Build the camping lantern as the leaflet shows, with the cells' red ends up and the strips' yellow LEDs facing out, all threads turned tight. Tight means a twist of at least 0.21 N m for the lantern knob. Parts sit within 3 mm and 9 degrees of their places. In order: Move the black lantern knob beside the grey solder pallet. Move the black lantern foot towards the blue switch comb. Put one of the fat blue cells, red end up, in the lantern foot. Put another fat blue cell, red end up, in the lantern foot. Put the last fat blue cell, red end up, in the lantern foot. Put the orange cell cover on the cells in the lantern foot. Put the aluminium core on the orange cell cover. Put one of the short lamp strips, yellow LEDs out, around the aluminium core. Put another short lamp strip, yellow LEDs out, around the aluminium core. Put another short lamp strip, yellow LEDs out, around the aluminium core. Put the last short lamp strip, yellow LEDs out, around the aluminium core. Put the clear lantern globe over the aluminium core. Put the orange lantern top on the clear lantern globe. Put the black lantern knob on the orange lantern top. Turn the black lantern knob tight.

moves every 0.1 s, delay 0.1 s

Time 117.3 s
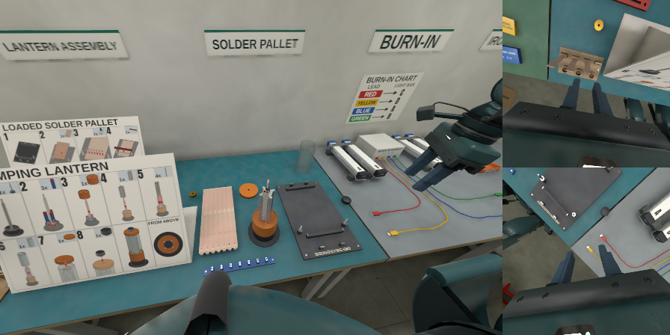C540 R601569322483598506535501594045e634541252 L339579284500600500599500517025e367536215

hold
hold
L500508502500500500503
L500516504
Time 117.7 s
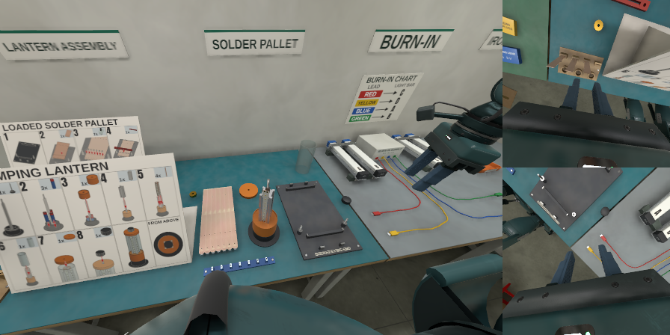C540 R601569322483598506535501594045e634541252 L339579284500600500599500517025e367536215

L499521503
L499520501
L500516500
L500513500
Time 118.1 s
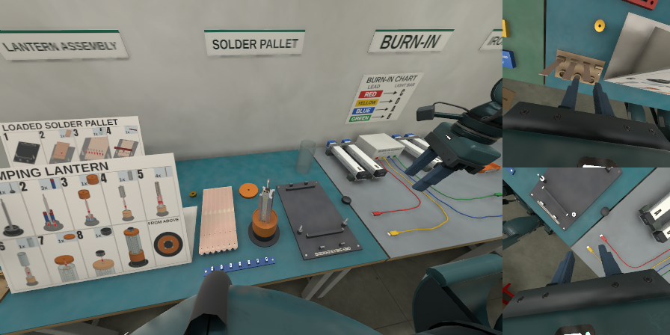C540 R601569322483598506535501594045e634541252 L339586286500600500599500517028e367537215

L500507500
hold
hold
L500500500500500500483
hold
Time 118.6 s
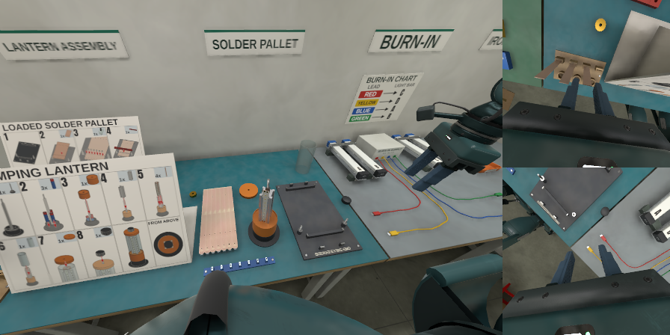C540 R601569322483598506535501594045e634541252 L339590285500600500599500517028e367537215

hold
hold
L500498500
L500489500
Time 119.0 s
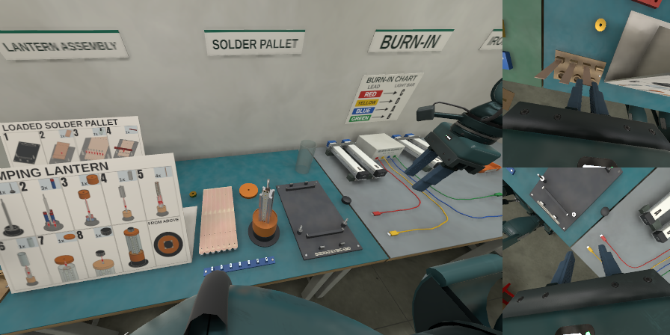C540 R601569322483598506535501594045e634541252 L339590285500600500599500517015e367537215

L500478500
L501468501500501500500
L500459501500504500500
L500449500500514500500
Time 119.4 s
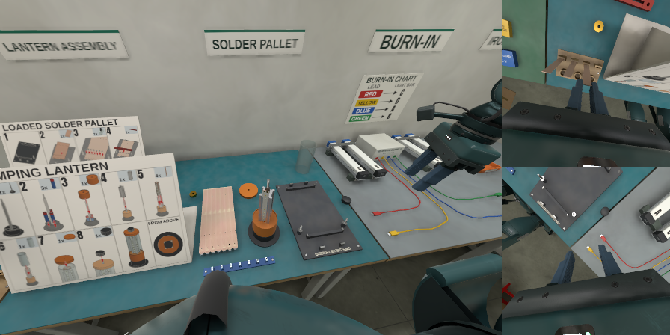C540 R601569322483598506535501594045e634541252 L339581286500600500599500516015e367536216

L500444500500522500500
Re501500500 L501456500499520500500e500489513
L501473501499514500500
L501481501500510500500
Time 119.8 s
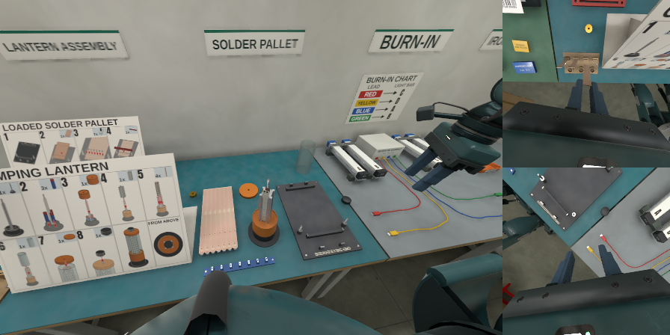C540 R601569322483598506535501594045e634541252 L339562286500600501600500495015e367533221

L501483501500509500500
Re501500500 L501482501500509500500e501487504
L501482501500509500500e502482503
L504478501500512500500e503478501
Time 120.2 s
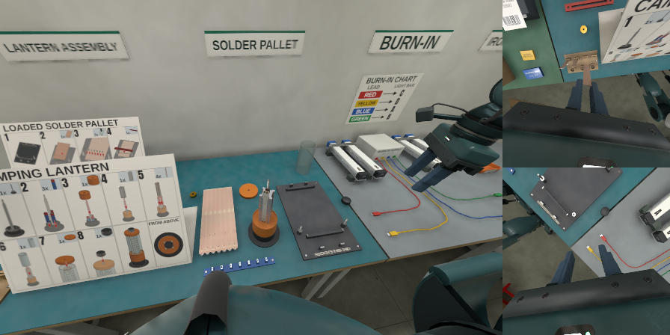C540 R601570322483598505535501594045e634542252 L340553286500600500598500478015e367530223

L512473502500517500500e504475501
L518469504500521500500e506471500
L523470505500524500500e507473499
L536475509500529500500e506478499
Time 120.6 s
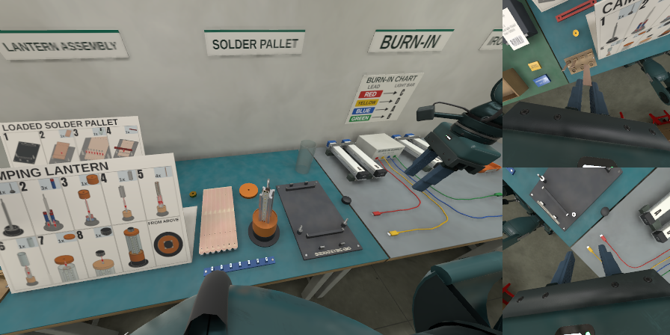C540 R601569322483598506535501594045e634542252 L343543287500600500591500459015e369519223

L551483512500532500500e505484500
L559491513500531499500e503492502
L561497514500529499500e501498507
L562500514500529499500e501497512
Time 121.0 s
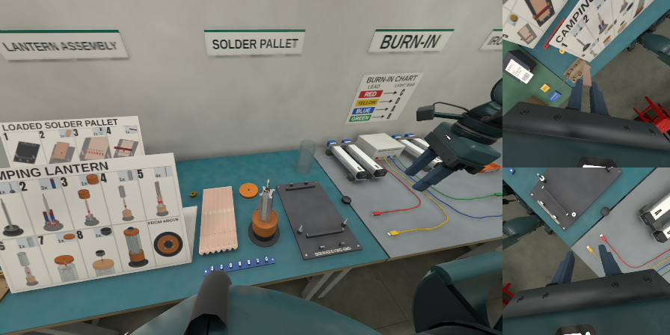C540 R601569322483598506535501594045e634542252 L360534290499600500566501425015e371512224

L562501514500529499500
L562500515500529499500
L562500515501529499500
L562500515501528499500e512479521
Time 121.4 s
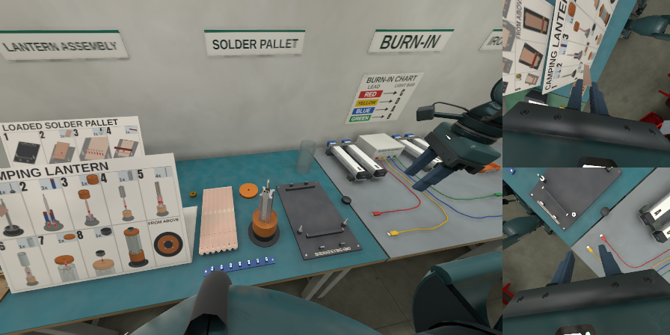C540 R601569322483598506535500594045e634542252 L389534297499600499523500403015e372508230

L562500515500528499500e515477524
L563499515500529499500e519476528
L562500515500529499500e522476529
L562500515501529499500e525477531
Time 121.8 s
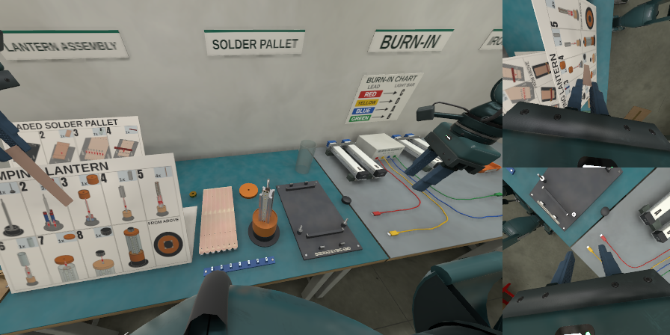C540 R601569322483598506535501594045e634542252 L412534301499600499487499401015e379499240

L563500515501529499500e527480533
L563500515501528499500e531484536
L563500516500528499500e534487537
L562500516500529499500e537490537
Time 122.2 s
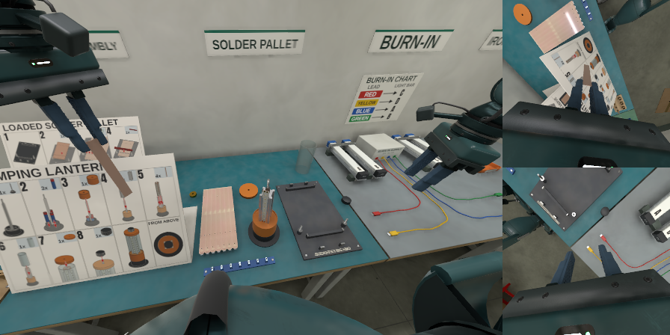C540 R601569322484598506535500594045e634542252 L442534308499600500443499418015e391490253

L563500515500529499500e540493537
L563500515501529499500e542496536
L563500515501529499500e545499534
L562500515500529499500e548501531
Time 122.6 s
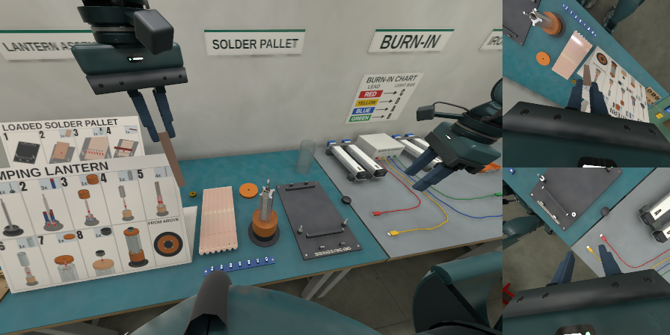C540 R601569322483598506535500594045e634542252 L468534314499600499414499449015e408486269

L562501515500529499500e552504528
L561500515501528500500
L561501515501529500500
L559504514501529499500
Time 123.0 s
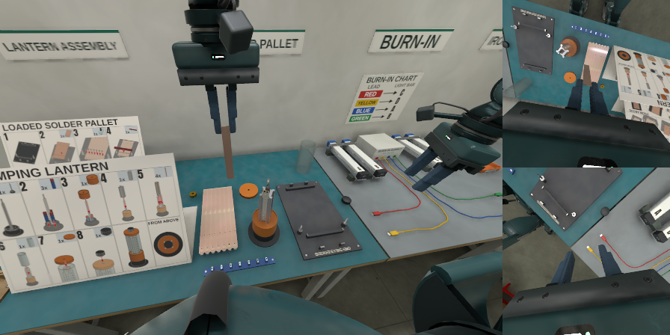C540 R601569322484598506535501594045e634542252 L491534319499600499401499485015e430487281

L551510513500528499500
L532517508500523499500
L513521504501516500500e509509506
L502513502
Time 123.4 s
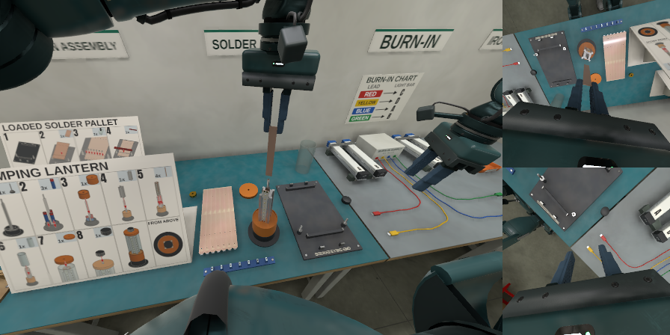C540 R601569322483598506535501594045e634542252 L515538324499600499404500529015e450494287

L500505501500502499500
hold
L500500500500500500500
L500500499
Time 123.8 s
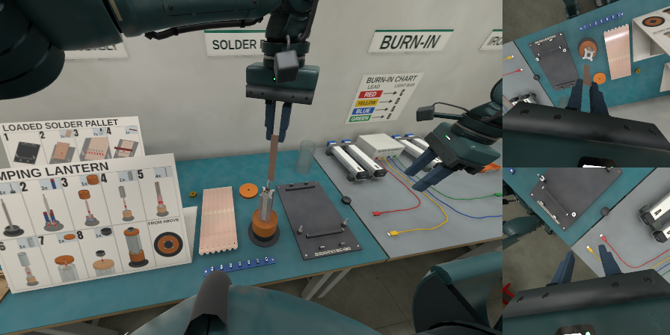C540 R601569322483598506535501594045e634542252 L516542324500600500407500536015e450495288

L498504494
L497509491499499500500
L497509494
L498508497499500500500
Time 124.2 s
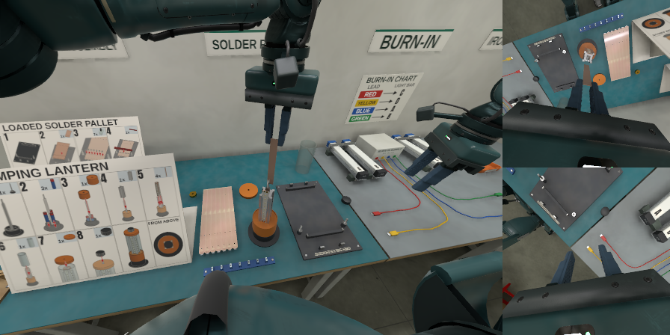C540 R601569322483598506535501594045e634542252 L515543322500600500406500535015e448495288

L500506499
L500505499
L500504499
L500504500
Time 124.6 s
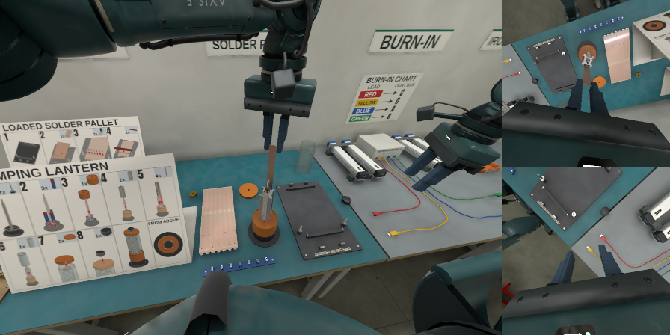C540 R601569322483598506535501594045e634542252 L515546321500600499406500535015e447496289

L500503500
hold
hold
L500501500
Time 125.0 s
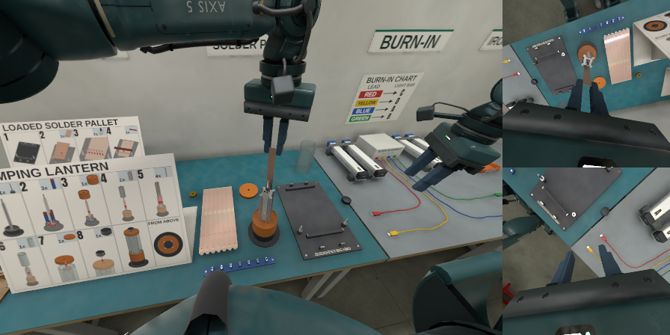C540 R601569322483598506535501594045e634542252 L515547321500600499406500535015e447496289

L500507500
L500515500
L500524500
L500529501
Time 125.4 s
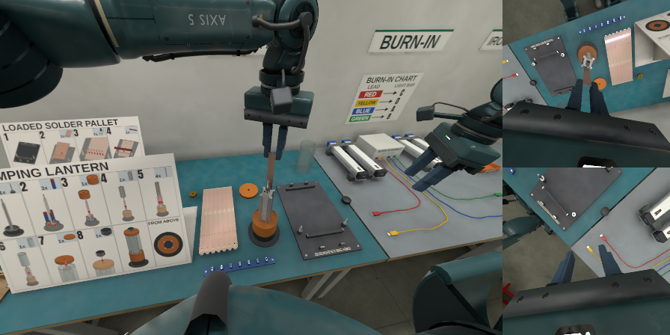C540 R601569322483598506535501594045e634542252 L515552321500600499406500535015e446498290

L500532500e499510505
L500531500
L500530500
L499527500
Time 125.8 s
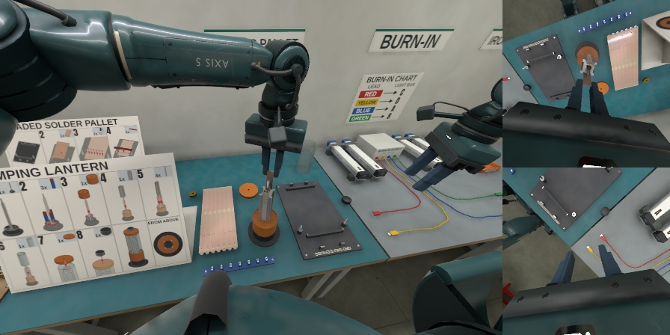C540 R601569322483598506535501594045e634542252 L515565321500600499406500535015e445502292

L499521500
L500513500
L500507500
hold
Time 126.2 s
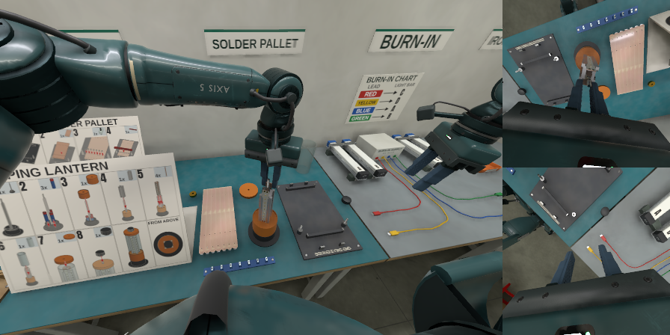C540 R601569322483598506535501594045e634542252 L515573321500600499406501535015e445506294

hold
L500500500500500500510
hold
hold
L500500500
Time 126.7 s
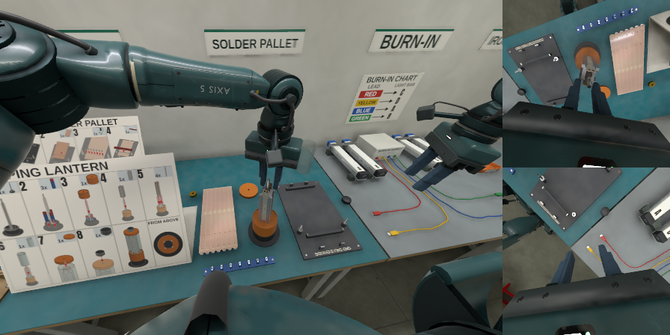C540 R601569322483598506535501594045e634542252 L515573321500600499406500535025e445506294

L500493500
L500482500
L500471500501500500500
L500465500
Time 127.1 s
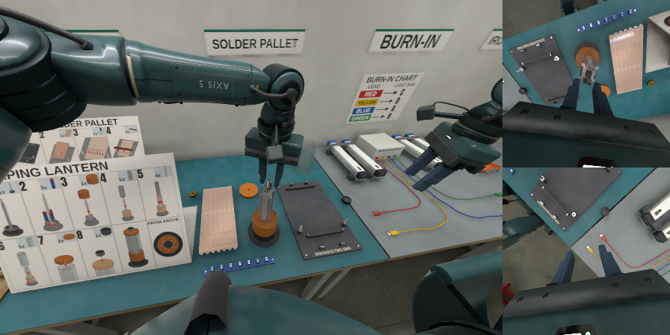C540 R601569322483598506535501594045e634542252 L515569321500600499406501535025e445505294

L491467498501494500500e493481491
L475476494500485500500e477480488
L457488490500476500500
L445499488500469500500
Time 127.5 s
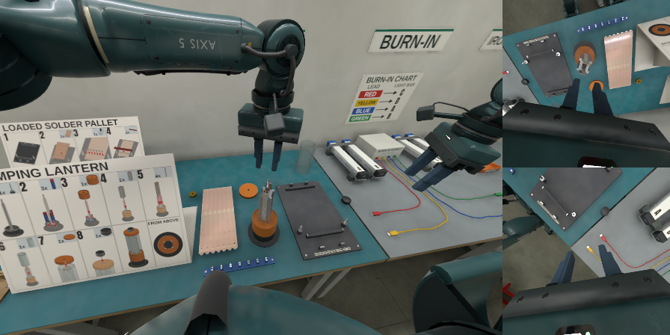C540 R601569322483598506535501594045e634542252 L512558321500600500404500529025e440498290

L440506487499466500500
L439509486499465500500e447491475
L438509486499465500500e449492471
L438508486500465500500e451497468
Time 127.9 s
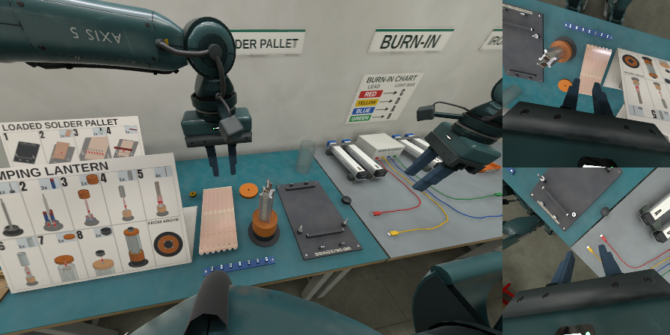C540 R601569322483598506535501594045e634542252 L489557316500600500401500485025e418493281

L439508486500464500500e453501466
L439509486499464500500e456504463
L439508486499465500500e459507462
L438508486499465501500e461511460
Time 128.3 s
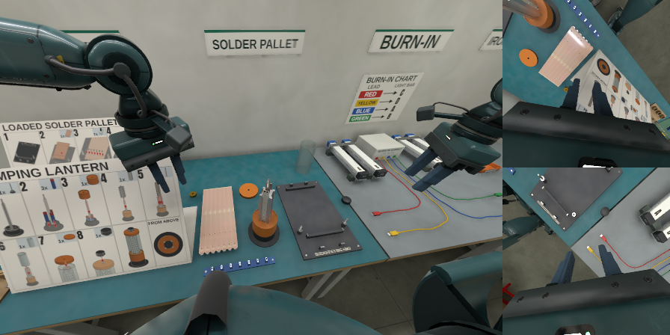C540 R601569322483598506535501594045e634542252 L459561310501600500427501432025e397493267

L438508487499465501500e462517459
L438509487499465500500e462529460
L438509487500465501500e464539461
L438509486499465501500e470539461
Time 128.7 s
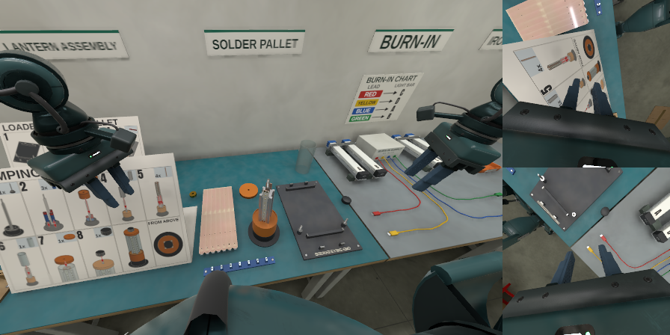C540 R601569322483598506535501594045e634542252 L433565304501600500470500404025e380501249

L438509487499465501500e476540462
L437508487499465501500
L437509487499465501500
L437508487500465501500
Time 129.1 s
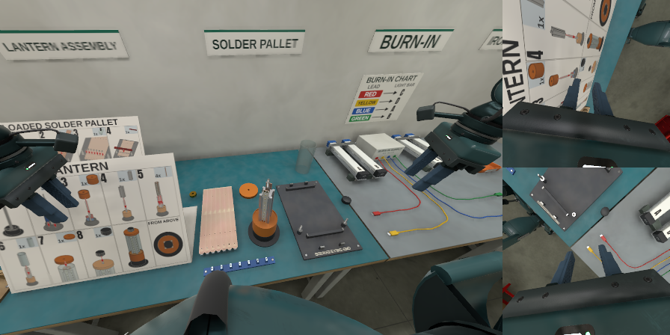C540 R601569322483598506535501594045e634542252 L410568299501600500515500401025e369518233

L437509487499464501500
L437509487499464501500
L436508487499465502500
L436508487499465502500
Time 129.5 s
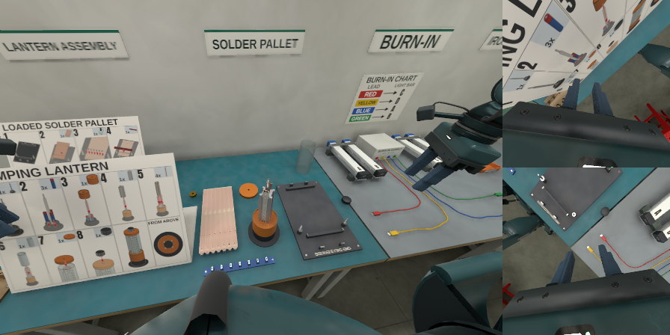C540 R601569322483598506535501594045e634542252 L381572293501600500568499427025e367530220

L436508487499465501500
L436508486499464501500
L437508486500465501500
L439508487500466501500
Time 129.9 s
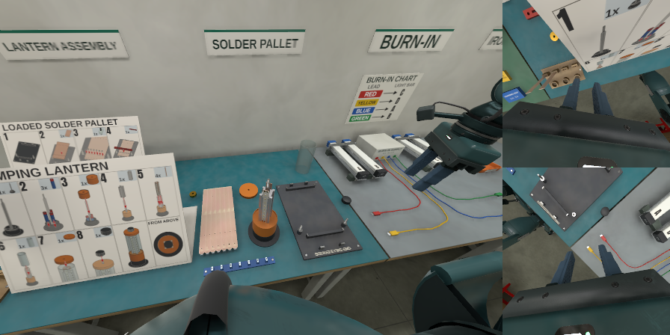C540 R601569322483598506535501594045e634542252 L354575288501600500595499470025e367535215

L446506488499470501500
L459504492499478501500
L475502496500487502500
L489500498
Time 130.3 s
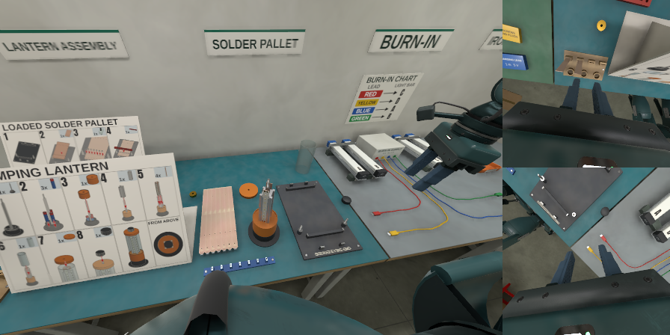C540 R601569322483598506535501594045e634542252 L334578284501600500600499509025e367534217

L497499500500499501500
hold
hold
hold
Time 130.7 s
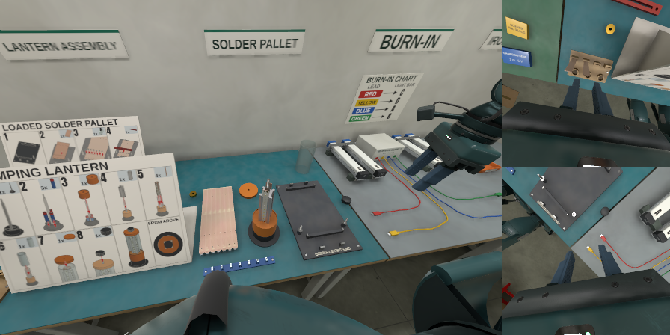C540 R601569322483598506535501594045e634542252 L330579283500600500599500517025e367534218

L500508499500500500503
L499516499
L499521498
L499520499
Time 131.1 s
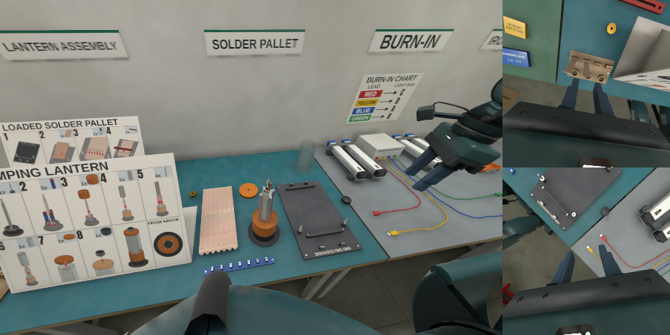C540 R601569322483598506535501594045e634542252 L330581283500600500599500517028e367534217

L500517500
L500513500
L500507500
L500502500
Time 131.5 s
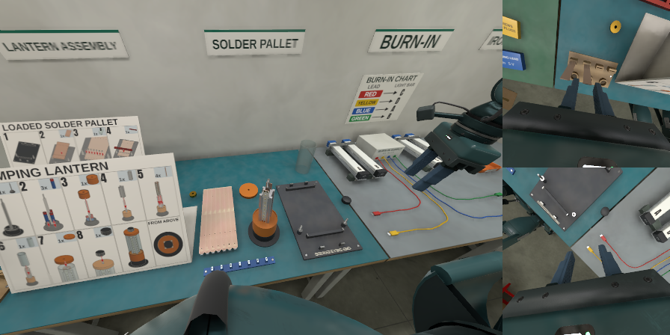C540 R601569322483598506535501594045e634542252 L330589283500600500599500517028e367535217

hold
hold
L500500500500500500483
hold
hold
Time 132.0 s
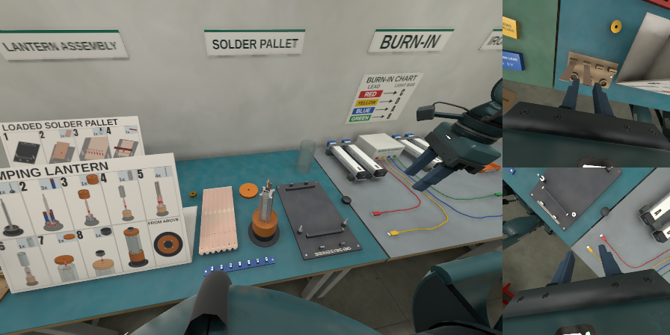C540 R601569322483598506535501594045e634542252 L330590283500600500599500517021e367536217

hold
hold
hold
L500494500
L500484500
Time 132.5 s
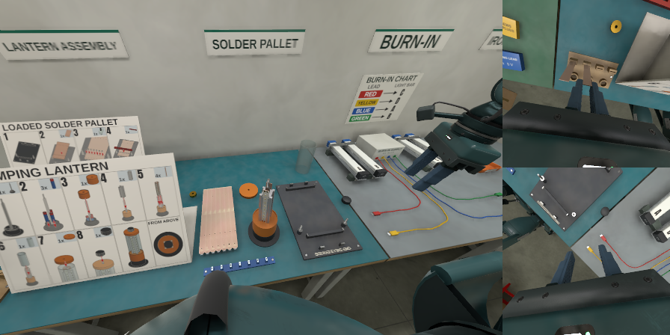C540 R601569322483598506535501594045e634542252 L330590283500600500599500517015e367536217

L500474498
L501468494500502500500
L509472484500508500500
L523483472500516500500
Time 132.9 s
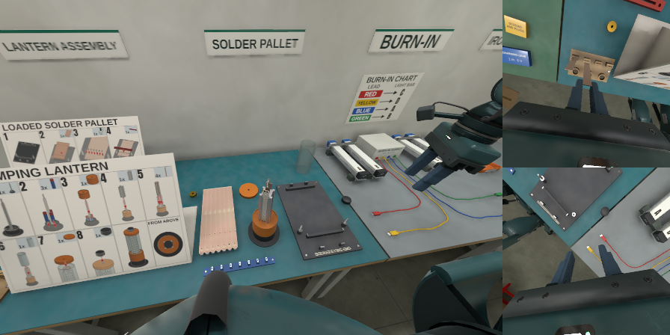C540 R601569322483598506535501594045e634542252 L330578281500600501599500515015e367535216

L538491476500521500500
L550491496499521500500e504515487
L557489513499520499500
R500501501 L560488518499520499500
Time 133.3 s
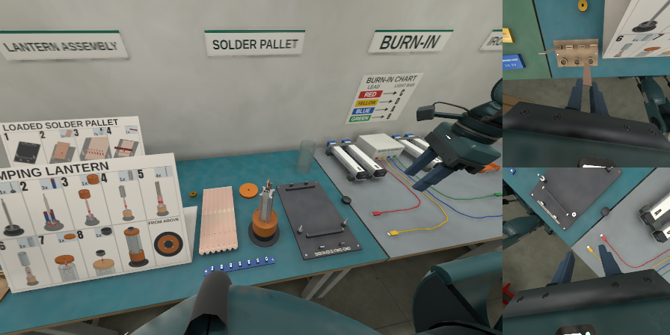C540 R601569322483598506535500594045e634542252 L347573275499600500599501486015e369543206

L560489517500519499500
L561488518500519499500
L561488518500520499500
L561488518500520499500
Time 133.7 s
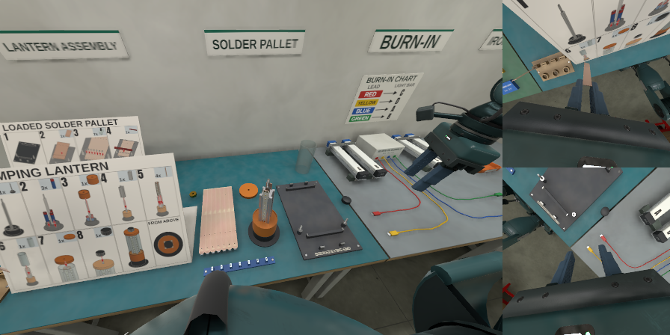C540 R601569322483598506535501594045e634542252 L372568282499600500591501459015e368540210

L560489518500519499500
L560488518499519499500
L561488518500520499500e503466535
L561488518500520499500
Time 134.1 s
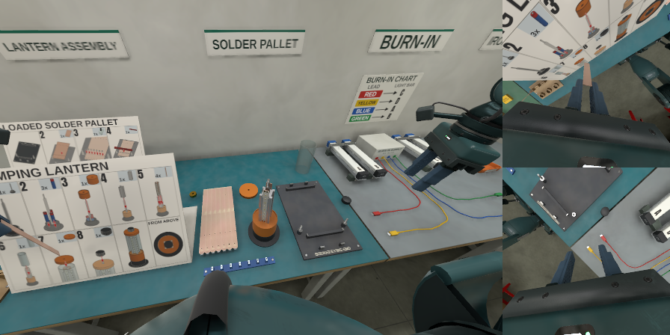C540 R601569322484598506535501594045e634542252 L397563289499600500576501435015e367530221

L560488518500520499500
L560489518500519498500
L561489518500519499500e521466546
L561489518500519499500e527466547
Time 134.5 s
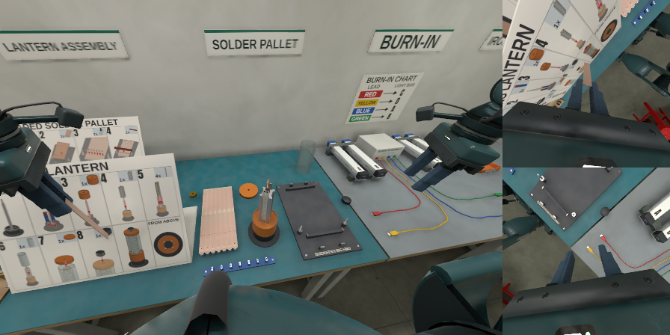C540 R601569322484598506535501594045e634542252 L419559295499600500557501418015e371515238

L561488518500520499500e531470546
L561488518500520499500e535474546
L561489518500519499500e539478544
L561489518500519499500e543482542
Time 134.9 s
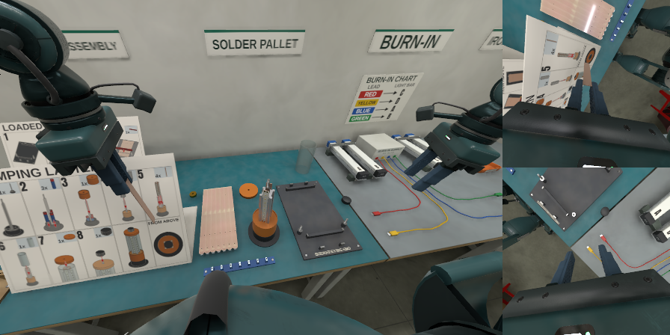C540 R601569322484598506535500594045e634542252 L447553303499600500528500404015e384502257

L561489518500520499500e546485539
L561489518500520499500
L560489518500519499500
L560489518500519499500
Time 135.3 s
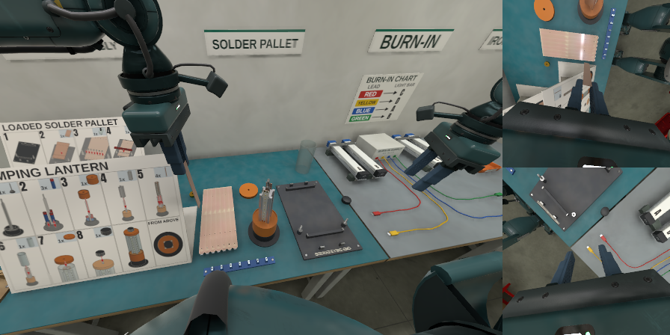C540 R601569322484598506535500594045e634542252 L473548310499600500500500400015e403495274

L560489518500519500500e556496525
L558489518501519500500e556497520
L550490515501516499500e549500515
L537494511500512499500e537502509
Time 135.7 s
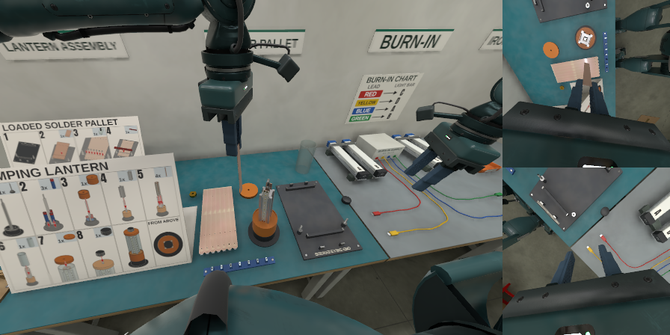C540 R601569322483598506535500594045e634542252 L497543317499600500473500404015e426494285

L522497507500507499500e523502505
L510498503
L502499501501501500500
hold
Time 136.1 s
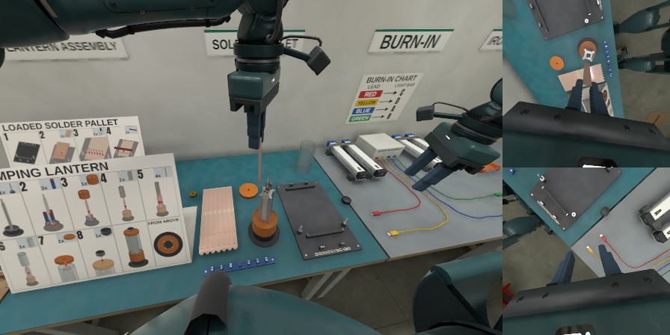C540 R601569322483598506535501594045e634542252 L506542320500600500464500407015e437494287

L500501500500500500500
hold
hold
L500501501
hold
